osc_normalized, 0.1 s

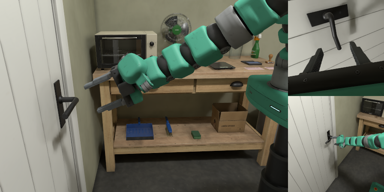R 718 144 1052, 92 0 -38, -38 0 -92, 66. Camera 610 711 1265, -4 -94 -35, -100 5 -1

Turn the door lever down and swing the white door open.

[0.036, 0.004, -0.014, 0.001, 0.000, 0.014, -0.20]
